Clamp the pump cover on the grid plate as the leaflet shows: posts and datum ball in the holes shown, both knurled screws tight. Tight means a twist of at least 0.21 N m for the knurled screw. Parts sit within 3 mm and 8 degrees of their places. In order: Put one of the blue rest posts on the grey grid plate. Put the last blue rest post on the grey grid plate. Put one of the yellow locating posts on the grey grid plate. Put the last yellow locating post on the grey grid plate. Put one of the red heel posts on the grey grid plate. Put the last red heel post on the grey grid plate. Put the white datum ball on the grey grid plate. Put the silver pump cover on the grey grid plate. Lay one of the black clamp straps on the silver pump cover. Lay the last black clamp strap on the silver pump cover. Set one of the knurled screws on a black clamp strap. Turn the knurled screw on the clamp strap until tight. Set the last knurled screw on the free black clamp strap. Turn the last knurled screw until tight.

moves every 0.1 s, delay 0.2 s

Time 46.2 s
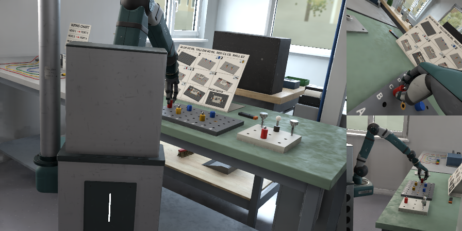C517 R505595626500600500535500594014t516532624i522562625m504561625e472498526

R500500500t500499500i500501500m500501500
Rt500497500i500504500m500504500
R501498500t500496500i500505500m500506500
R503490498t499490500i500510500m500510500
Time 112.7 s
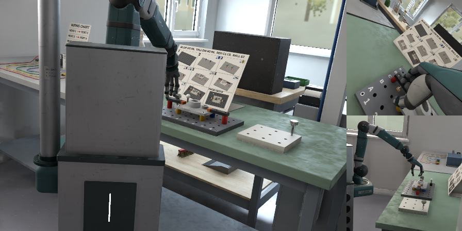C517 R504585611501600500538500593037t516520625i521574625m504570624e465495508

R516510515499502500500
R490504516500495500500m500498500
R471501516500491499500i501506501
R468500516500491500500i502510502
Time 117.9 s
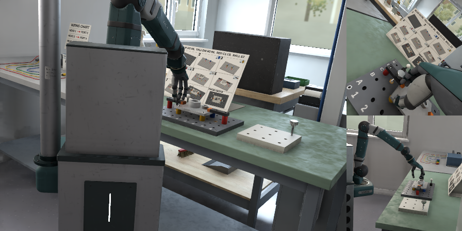C517 R513587608499600500546501589036t516520625i520567625m504575626e467495510

R481496498500496500500i501511501m501507502
R501494477499503500500i500503500m501511504
R522498478500507501500i500499500m501508502
R531505495500508500500m501501500
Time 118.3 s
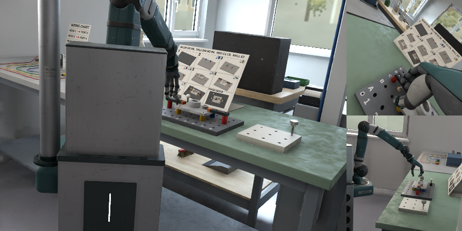C517 R504585609501600500539500592039t516520625i522575625m504572625e464495506

R527509506499505500500
R517505504499503500500m500497499
hold
hold
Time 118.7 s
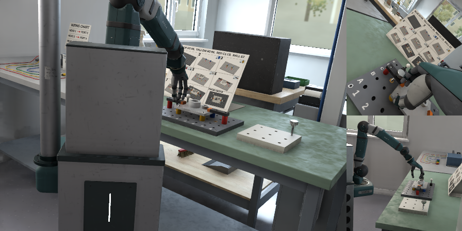C517 R513587607500600500547500588040t516520625i521574625m505575626e466495509

R500501500
R500500500
R498500501500499500500
R487500508500496500500
R475500514500493500500
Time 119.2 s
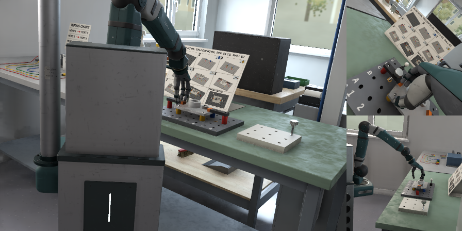C517 R515587607500600500548500588039t516520625i521574625m505573625e467495510

R468499518501491500500
R466499517500491500500i502509502
R482497497499497500500i501509501m501507502
R503494476499504501500i500502500m501510504
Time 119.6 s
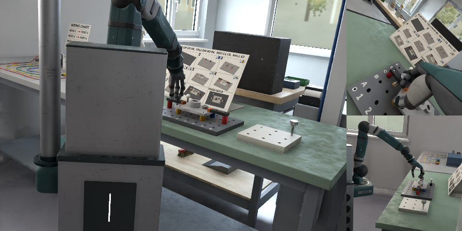C517 R506586611500600501540499592033t516520625i521570625m503565622e466495510

R525499479500508500500i500499500m500507502
R534508499500508500500m500501501
R516511515499502500500m500499500
R489504516500495500500m500498499
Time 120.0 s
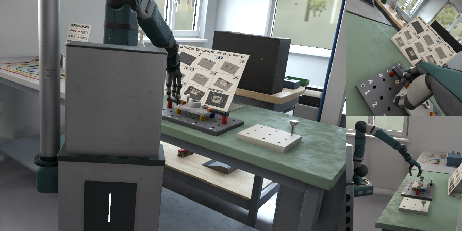C517 R508584605500600501543499590040t516520625i521574625m505575626e464495505

R470500516500491499500i501506501
R468500516500491500500i502511501
R482496498499497500500i501509501m501507502
R502494477499503500500i500502500m501511504
